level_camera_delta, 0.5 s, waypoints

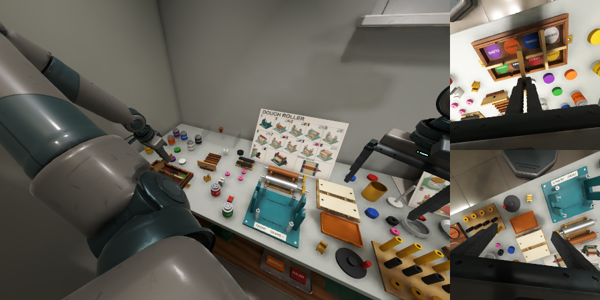R 408 340 241, 0 100 0, -58 0 81, 128. L -287 492 554, 16 95 28, -85 -1 52, 7. Base. Head 55 38. Camera 607, 0 62 78, 100 0 0

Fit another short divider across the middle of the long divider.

R500501501500500500500 L489531496500487500493 B500500500
